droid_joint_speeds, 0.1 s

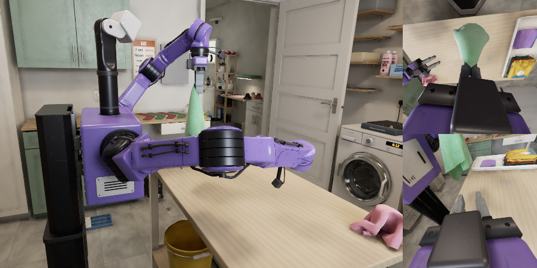R joints 121 56 48 90 34 -97 -74, 474 -172 1055, -33 91 -27, 94 34 0, 28. L joints 139 18 90 79 13 -145 -66, 379 28 1262, 1 0 -100, 24 97 0, 5. Torso joints 697. Base. Camera -8 -959 1357, 37 90 -24, 93 -37 2

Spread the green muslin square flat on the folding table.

[-0.16, -0.35, 0.13, -0.29, 0.21, -0.36, 0.06, 0.70, 0.01, -0.03, -0.03, -0.01, 0.03, -0.08, -1.54, 1.00, 0.005, 0.000, 0.000, 0.00]
